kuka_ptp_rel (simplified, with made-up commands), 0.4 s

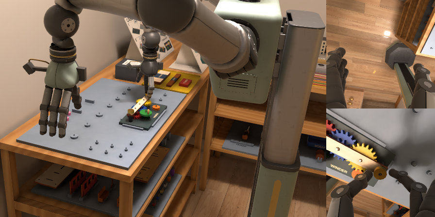R joints 104 68 -126 116 -66 -5 -162, 417 -374 81, 0 0 -100, 46 -89 0, 31, tips 0 -25 145, 23 103 129, 0 24 147, -23 102 129. L joints 151 59 -142 114 -83 26 -137, 447 392 326, 0 0 -100, 0 -100 0, 126, tips 0 76 145, 23 -74 147, 0 -74 147, -23 -74 147. Torso joints 792. Base. Camera 48 1259 806, 16 -89 -43, -98 -21 6

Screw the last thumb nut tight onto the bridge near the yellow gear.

R: PTP_REL {A1 -0.11, A2 0.01, A3 0.06, A4 -0.03, A5 0.15, A6 -0.07, A7 -0.52}
R: GRIP(24.8)
R: SET_thumb({thumb_x 0.0, thumb_y 4.4, thumb_z -0.1})
R: SET_middle({middle_x 0.0, middle_y -4.8, middle_z 0.1})
